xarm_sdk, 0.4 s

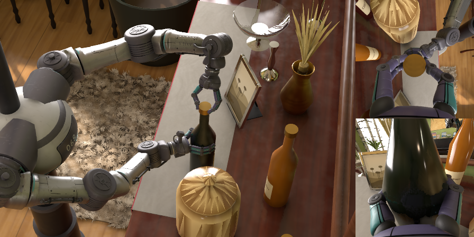R 430 205 155, 84 54 0, 54 -84 0, 58, tips 0 -34 96, 8 35 97, -8 35 97. L 420 197 291, -7 -49 -87, -99 12 1, 22, tips 0 17 95, 8 -15 96, -8 -18 95. Camera 578 -795 1441, -15 63 -77, 98 22 0
right.set_servo_cartesian([429.9, 204.9, 154.5, 120.6, -89.8, 92.1])
right.set_gripper_position(589)
right.move_thumb(0.0, -33.8, 96.1)
right.move_index(7.6, 35.2, 96.5)
right.move_middle(-7.6, 35.1, 96.5)
left.set_servo_cartesian([420.3, 196.7, 291.2, 179.6, -29.8, -96.9])
left.set_gripper_position(229)
left.move_thumb(0.0, 17.3, 95.3)
left.move_index(7.6, -15.3, 96.3)
left.move_middle(-7.6, -17.5, 95.4)

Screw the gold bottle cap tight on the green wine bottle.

right.set_servo_cartesian([429.5, 204.2, 153.5, 132.6, -89.8, 80.5])
right.set_gripper_position(435)
right.move_thumb(0.0, 1.7, 85.7)
right.move_index(7.6, 4.4, 91.7)
right.move_middle(-7.6, 4.5, 91.7)
left.set_servo_cartesian([420.5, 196.9, 291.9, 179.8, -29.9, -105.2])
left.set_gripper_position(69)
left.move_thumb(0.0, -13.5, 75.4)
left.move_index(7.6, 8.1, 84.4)
left.move_middle(-7.6, 8.1, 84.8)
